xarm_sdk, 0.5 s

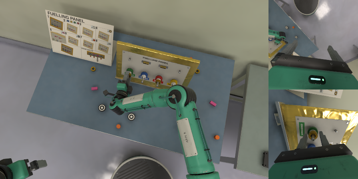R 738 -235 182, 73 -61 -30, 38 1 92, 44. L 441 239 633, 0 0 -100, 0 100 0, 110. Base. Camera 371 -102 1324, 24 -11 -97, -42 -91 0
right.set_servo_cartesian([738.3, -235.0, 182.4, 107.8, 14.1, 54.6])
right.set_gripper_position(339)
left.set_servo_cartesian([441.4, 239.4, 633.3, -179.9, -0.2, -179.9])
left.set_gripper_position(850)
base.move(0.0, 0.0, 0.0)

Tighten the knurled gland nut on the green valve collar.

right.set_servo_cartesian([739.4, -232.1, 179.5, 107.8, 13.8, 54.5])
right.set_gripper_position(30)
left.set_servo_cartesian([441.4, 239.0, 633.5, -180.0, -0.1, -179.9])
